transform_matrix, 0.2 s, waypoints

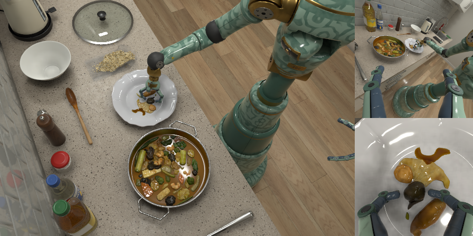R 228 -464 11, 50 3 -87, 7 -100 0, 36, tips 0 -24 85, 0 23 85. L 381 83 379, -17 -89 -43, -93 1 36, 83, tips 0 50 96, 0 -49 97. Camera 787 -246 1027, -46 -8 -89, -30 95 6
right matrix: 0.865 0.068 0.496 0.228 0.060 -0.998 0.033 -0.464 0.498 0.001 -0.867 0.011; gripper: 0.036; thumb: 0.000 -0.024 0.085; index: 0.000 0.023 0.085
left matrix: 0.314 -0.933 -0.175 0.381 -0.460 0.012 -0.888 0.083 0.831 0.359 -0.426 0.379; gripper: 0.083; thumb: 0.000 0.050 0.096; index: 0.000 -0.049 0.097

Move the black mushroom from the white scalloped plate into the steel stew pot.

right matrix: 0.865 0.054 0.499 0.228 0.049 -0.999 0.024 -0.464 0.500 0.003 -0.866 0.006
left matrix: 0.313 -0.933 -0.174 0.382 -0.460 0.011 -0.888 0.084 0.831 0.358 -0.426 0.378
